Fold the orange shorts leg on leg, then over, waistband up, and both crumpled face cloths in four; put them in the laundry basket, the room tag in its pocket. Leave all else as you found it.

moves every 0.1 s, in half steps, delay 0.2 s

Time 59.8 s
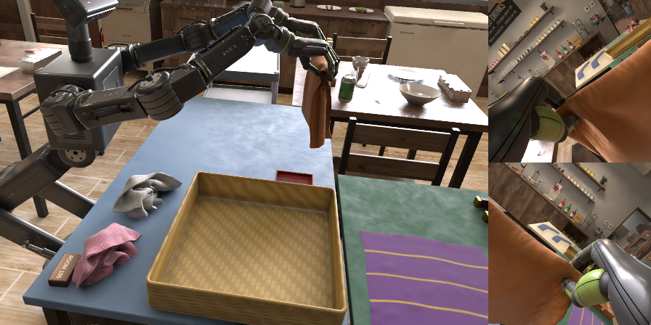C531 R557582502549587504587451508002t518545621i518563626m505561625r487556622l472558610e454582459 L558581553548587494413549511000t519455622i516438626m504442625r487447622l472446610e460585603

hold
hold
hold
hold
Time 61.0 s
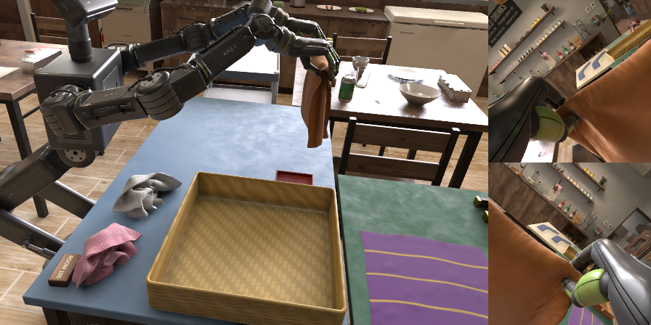C531 R556582503549587504587451508002t518545621i518563626m505561625r487556622l472558610e454582459 L558581553548587494413549511000t519454622i516438626m504442625r487447622l472446610e460585603

hold
hold
hold
hold
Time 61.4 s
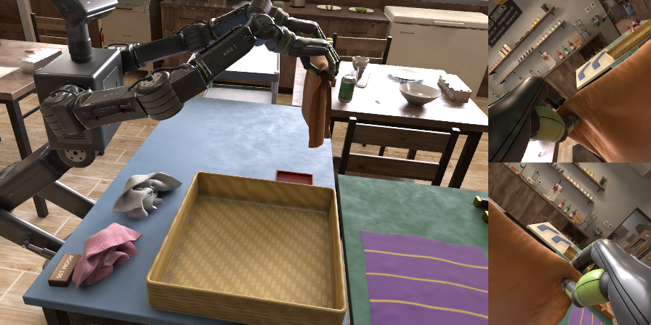C531 R556582503549587504587451508002t518545621i518563626m505561625r487556622l472558610e454582459 L558581553548587494413549511000t519455622i516438626m504442625r487447622l472446610e460585603

hold
hold
hold
hold
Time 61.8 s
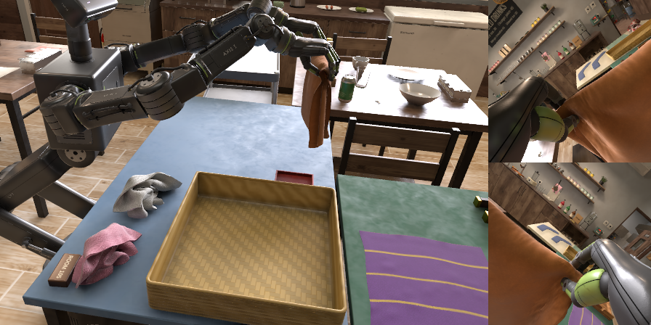C531 R556582503549587504587451508002t518545621i518563626m505561625r487556622l472558610e454582459 L558581553548587494413549511000t519454622i516438626m504442625r487447622l472446610e460585603

hold
hold
hold
hold
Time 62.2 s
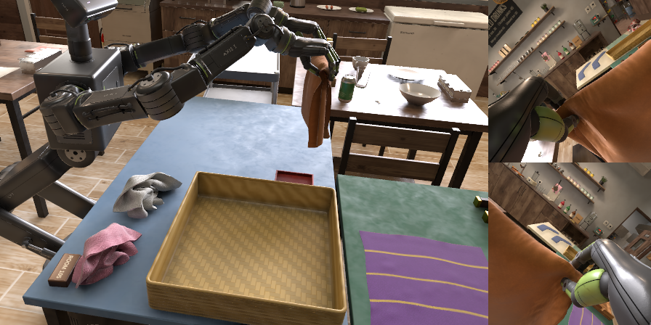C531 R556582503549587504587451508002t518545621i518563626m505561625r487556622l472558610e454582459 L558581553548587494413549511000t520454622i518438626m504442625r487447622l472446610e460585603

Li504527489
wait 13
Lt500470482 B500496499
B499487496
B499476493
B498466491
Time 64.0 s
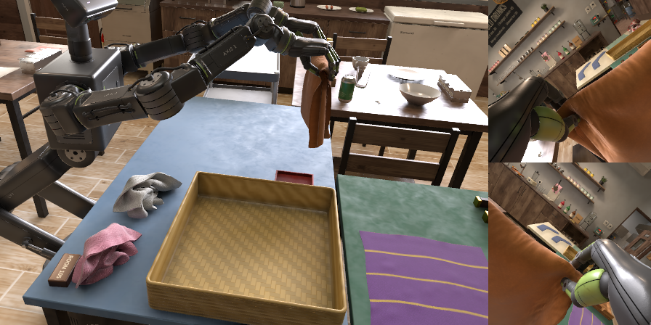C531 R556582502549587504587451508002t518545621i518563626m505561625r487556622l472558610e453582456 L558581553548587494413549511000t521454622i518438626m504442625r487447622l472446610e460585600

B498457489
B497450487
L496496501 B497444485
B496440483
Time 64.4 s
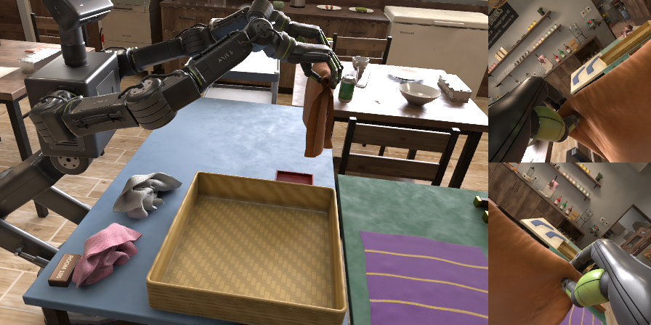C531 R554582480549587502587451505002t518545621i518563626m505561625r487556622l472558610e449582436 L557581531548587493414549514000t521454622i518438626m504442625r487447622l472446610e461585580

B496437482
B496435482
B496436483
B496438484
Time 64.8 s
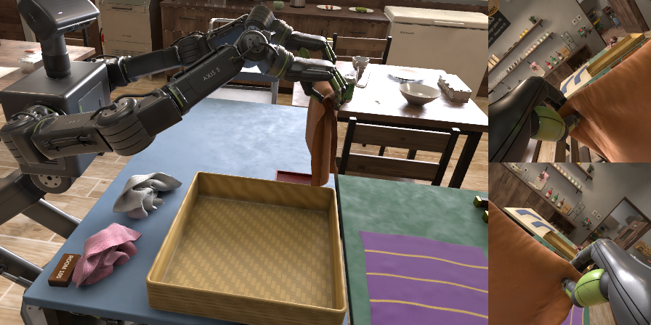C531 R549582445549587500587451500002t518545621i518563626m505561625r487556622l472558610e442582406 L555581496548587490415549518000t521454622i518438626m504442625r487447622l472446610e461585549

B497443485
B497449486
B497456487
B498464490
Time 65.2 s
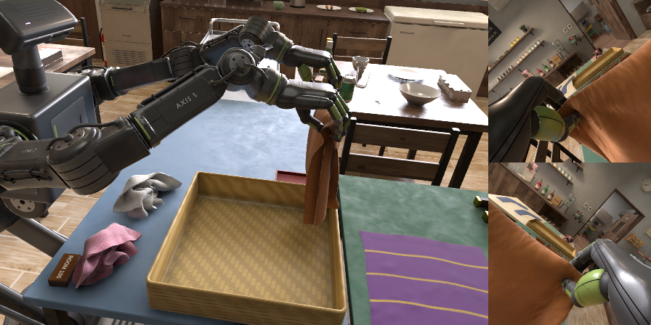C531 R542582410549587498587451496002t518545621i518563626m505561625r487556622l472558610e434582378 L550581460547587488416549522000t522454621i518438626m504443625r487448622l472446610e459585520

B499474493
B499483496
hold
hold
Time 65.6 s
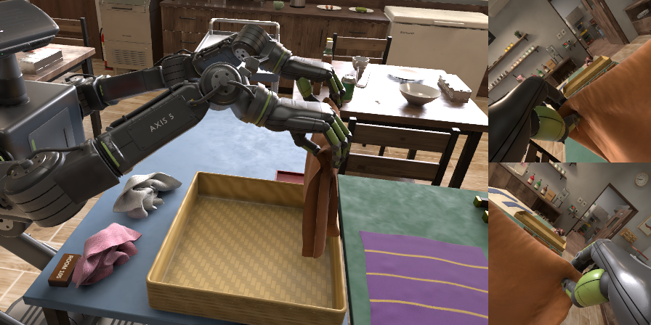C531 R538582391549587497587451494002t518545621i518563626m505561625r487556622l472558610e430582364 L547581441547587487416549525000t522454621i518438626m504443625r487448622l472446610e458585506

hold
hold
hold
hold
